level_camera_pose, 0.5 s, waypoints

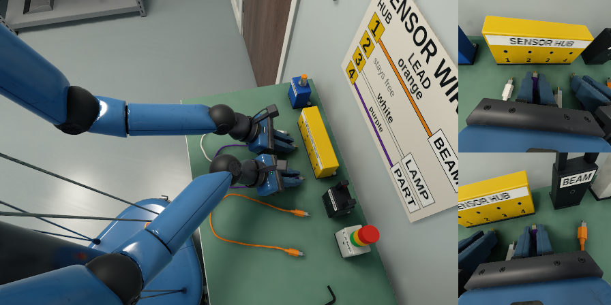R 162 755 273, 81 58 12, 15 0 -99, 14. L 151 753 372, 82 57 -3, -3 0 -100, 14. Base. Camera 777, -2 91 42, 100 2 0
R540689318581558512515500401014 L538688343582557497497500400014 B500500500

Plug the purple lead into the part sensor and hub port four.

R540683319581558512515499401000 L534680354582557497497500400000
